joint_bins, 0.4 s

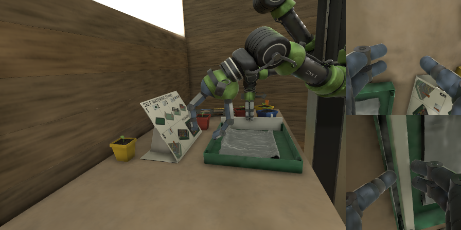R joints 7 -46 132 -26 -97 -68, 163 -252 74, 10 18 -98, 49 85 20, 17, tips 0 -17 145, 12 17 146, -12 17 146. L joints 12 -2 116 33 -64 141, 559 245 203, 33 -9 -94, 85 -41 34, 41, tips 0 29 145, 12 -28 147, -12 -28 147. Torso joints 736. Base. Camera 694 709 356, -11 -97 -22, -99 13 -9

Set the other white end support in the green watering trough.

105 125 138 123 111 197 66 128 125 128 128 130 128 128 130 128 128 128 128 128 128 128 82 128 128 128 128 128 128 128 128 128 128 128 128 128
